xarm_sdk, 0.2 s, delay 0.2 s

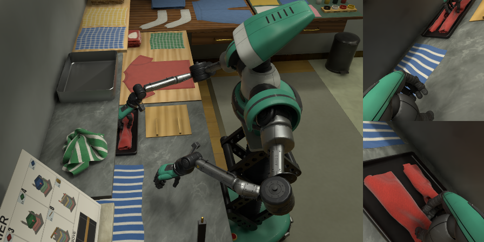R 637 -227 24, -4 -2 -100, 96 27 -4, 15, tips 15 33 124, 21 62 125, 4 62 125, -12 63 122, -28 64 110. L 429 224 111, -2 0 -100, -90 43 1, 33, tips 14 -23 125, 21 -71 125, 4 -71 125, -13 -71 122, -28 -73 109. Base. Camera 440 1083 1210, -6 -75 -66, -100 8 0
right.set_servo_cartesian([637.2, -226.8, 24.4, -177.5, 0.2, 105.7])
right.set_gripper_position(129)
right.move_thumb(14.9, 32.6, 123.8)
right.move_index(20.9, 62.3, 124.8)
right.move_middle(4.0, 62.2, 125.0)
right.move_ring(-12.3, 62.5, 121.6)
right.move_little(-27.9, 63.9, 109.7)
left.set_servo_cartesian([428.7, 223.7, 110.7, 179.3, -0.5, -115.3])
left.set_gripper_position(288)
left.move_thumb(14.5, -23.2, 124.7)
left.move_index(21.0, -70.8, 125.5)
left.move_middle(4.3, -70.8, 125.2)
left.move_ring(-12.6, -71.3, 121.7)
left.move_little(-27.6, -73.4, 109.4)
base.move(0.0, 0.0, 0.0)

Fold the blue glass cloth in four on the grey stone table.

right.set_servo_cartesian([637.5, -226.8, 26.3, -178.1, 0.0, 105.7])
right.set_gripper_position(285)
right.move_thumb(14.8, 23.6, 123.8)
right.move_index(20.9, 70.5, 125.2)
right.move_middle(4.0, 70.6, 125.1)
right.move_ring(-12.3, 71.0, 121.6)
right.move_little(-27.7, 73.1, 109.5)
left.set_servo_cartesian([428.6, 223.7, 110.8, 179.3, -0.5, -115.3])
left.move_thumb(14.6, -23.0, 124.7)
left.move_index(21.0, -70.9, 125.4)
left.move_middle(4.3, -70.8, 125.1)
left.move_ring(-12.6, -71.4, 121.7)
left.move_little(-27.6, -73.6, 109.4)
base.move(-0.1, 0.0, 0.0)
